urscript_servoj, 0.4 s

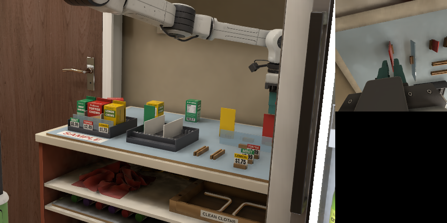R joints 7 76 87 47 -78 -82 35, 852 -358 132, 0 0 -100, -100 -1 0, 16. Torso joints 558. Base. Camera -579 -747 436, 85 47 -22, 49 -87 4
servoj([0.1144, 1.3223, 1.5261, 0.8221, -1.3539, -1.4352, 0.6162])
rq_move(213)
set_torso([0.558])
set_base([0.000, 0.000, 0.0000])

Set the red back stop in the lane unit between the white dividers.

servoj([0.1280, 1.2852, 1.5257, 0.7832, -1.3323, -1.4013, 0.6454])
set_base([0.000, 0.000, 0.0001])
